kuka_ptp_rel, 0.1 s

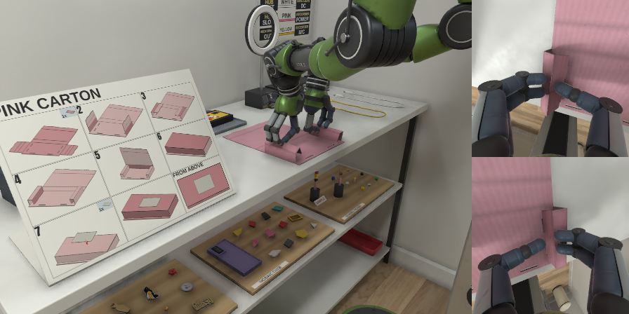R joints -9 -5 86 18 -78 99, 414 -186 27, -2 -38 -93, -5 -92 38, 14, tips 0 -16 129, 12 14 130, -12 15 131. L joints -30 4 77 23 -71 111, 427 16 34, 2 27 -96, -6 -96 -27, 12, tips 0 15 128, 12 -14 130, -12 -14 130. Torso joints 805. Base. Camera -123 840 429, 60 -69 -40, -76 -65 0

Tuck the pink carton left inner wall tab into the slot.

R: GRIP(13.7)
R: SET_index({index_x 0.0, index_y 0.1, index_z 1.0})
L: PTP_REL {A1 -0.59, A2 0.47, A3 -0.78, A4 -1.15, A5 -0.03, A6 0.81}
L: GRIP(9.3)
L: SET_index({index_x 0.0, index_y 1.0, index_z -0.1})
L: SET_middle({middle_x 0.0, middle_y 0.9, middle_z 0.4})
